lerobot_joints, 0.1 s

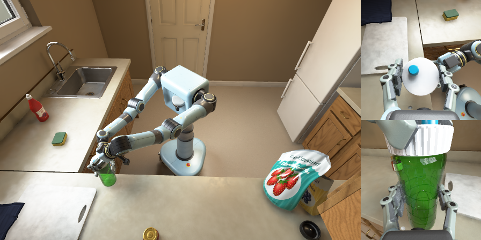R joints 79 -19 21 -110 47 103, 770 175 106, 44 89 -13, 90 -44 1, 68. L joints 96 4 31 38 -92 -47, 773 156 205, 41 -58 -70, -81 -59 1, 74. Torso joints 318. Camera 824 788 973, -49 -51 -71, -73 69 1
{"right_j1.pos": 79.2, "right_j2.pos": -19.1, "right_j3.pos": 21.2, "right_j4.pos": -110.4, "right_j5.pos": 47.4, "right_j6.pos": 103.2, "right_grip.pos": 65, "left_j1.pos": 95.8, "left_j2.pos": 4.3, "left_j3.pos": 30.7, "left_j4.pos": 37.6, "left_j5.pos": -92.2, "left_j6.pos": -46.9, "left_grip.pos": 71, "t1.pos": 317.8}

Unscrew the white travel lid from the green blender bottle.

{"right_j1.pos": 79.7, "right_j2.pos": -19.1, "right_j3.pos": 20.2, "right_j4.pos": -110.6, "right_j5.pos": 47.1, "right_j6.pos": 103.3, "right_grip.pos": 53, "left_j1.pos": 88.4, "left_j2.pos": 2.3, "left_j3.pos": 47.4, "left_j4.pos": 29.5, "left_j5.pos": -93.6, "left_j6.pos": -31.3, "left_grip.pos": 55, "t1.pos": 317.6}
